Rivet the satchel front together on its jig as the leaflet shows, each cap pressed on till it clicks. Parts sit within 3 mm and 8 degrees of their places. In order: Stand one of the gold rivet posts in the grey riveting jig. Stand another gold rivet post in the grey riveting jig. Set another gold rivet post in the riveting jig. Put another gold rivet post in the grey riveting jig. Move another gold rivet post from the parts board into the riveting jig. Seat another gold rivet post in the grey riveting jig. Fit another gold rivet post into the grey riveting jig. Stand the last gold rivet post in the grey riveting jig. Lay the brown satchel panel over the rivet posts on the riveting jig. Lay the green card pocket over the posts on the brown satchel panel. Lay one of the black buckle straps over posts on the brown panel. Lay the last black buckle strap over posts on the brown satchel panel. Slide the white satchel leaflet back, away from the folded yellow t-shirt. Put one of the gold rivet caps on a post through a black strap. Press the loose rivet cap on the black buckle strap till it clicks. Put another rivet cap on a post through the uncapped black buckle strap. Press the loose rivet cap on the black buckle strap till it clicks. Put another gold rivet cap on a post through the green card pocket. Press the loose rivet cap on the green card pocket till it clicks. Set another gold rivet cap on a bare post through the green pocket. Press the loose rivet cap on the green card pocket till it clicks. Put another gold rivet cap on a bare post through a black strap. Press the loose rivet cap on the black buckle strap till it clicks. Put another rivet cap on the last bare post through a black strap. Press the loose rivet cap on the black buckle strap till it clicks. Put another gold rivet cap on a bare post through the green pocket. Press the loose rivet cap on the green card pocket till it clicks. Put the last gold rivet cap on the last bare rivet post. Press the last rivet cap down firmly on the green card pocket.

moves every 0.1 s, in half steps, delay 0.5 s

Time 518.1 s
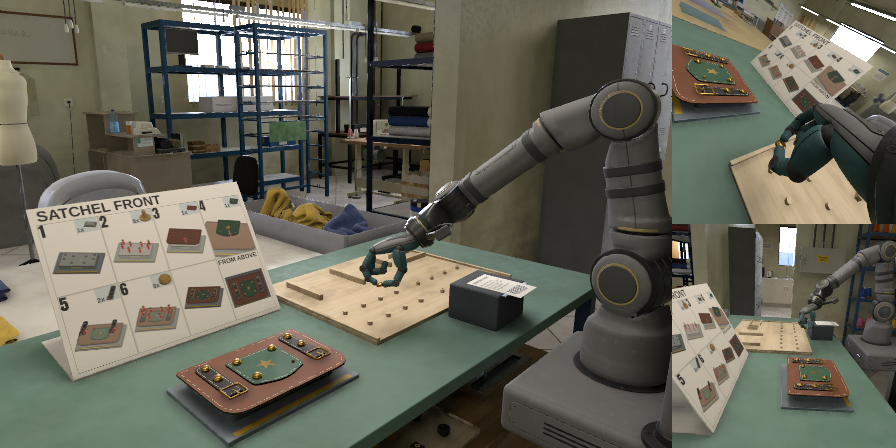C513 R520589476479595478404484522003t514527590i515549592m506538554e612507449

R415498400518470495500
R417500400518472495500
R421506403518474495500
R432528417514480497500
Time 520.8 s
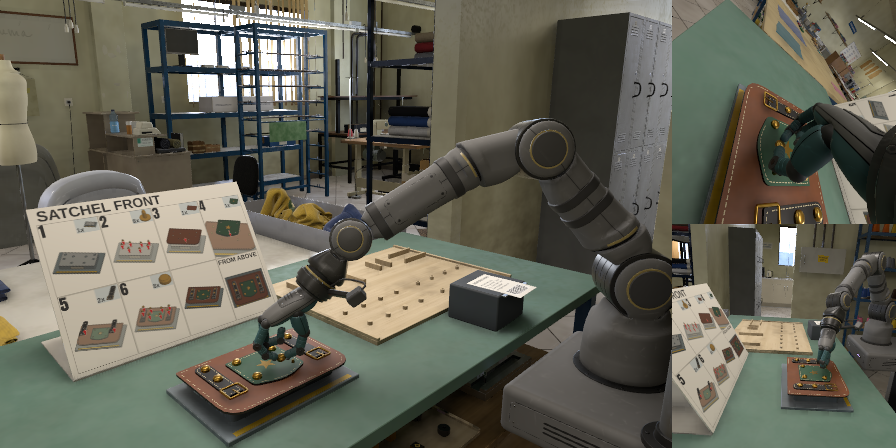C513 R480599428493600498404493474003t514527591i515549592m506538554e579521445

hold
R502500502t501502499i501497498
Rt500501500i500499500
Rt500499500i500501500
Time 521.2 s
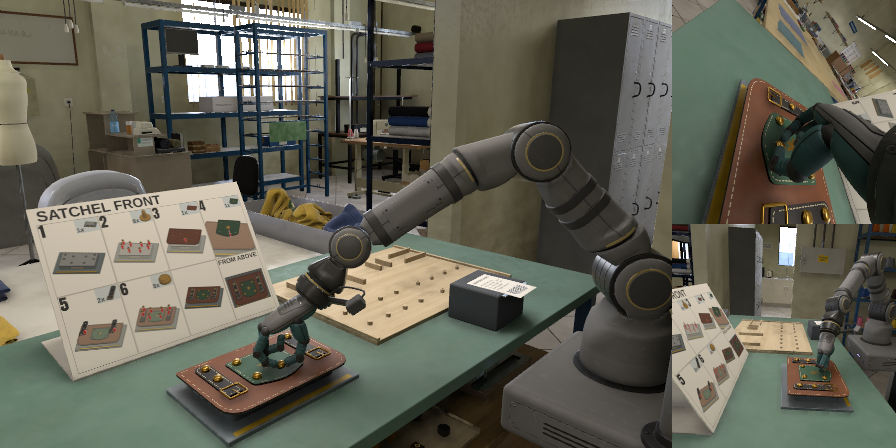C513 R480603428493600498404493474003t514527591i515549592m506538554e577522446

Ri500501500
Rt500498500i500502500
Rt500497500i500503500
Rt499495500i499506500m500500501
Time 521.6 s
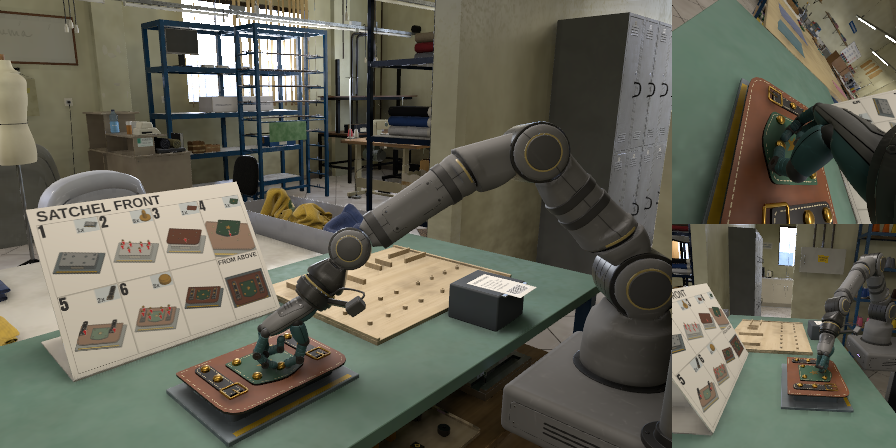C513 R480603428493600498404493474004t515527591i515549591m506538554e577522446

Rt500497500m500499504
Rt500499500m500500505
Rm500500505
Rt500501500i500501500m500500504
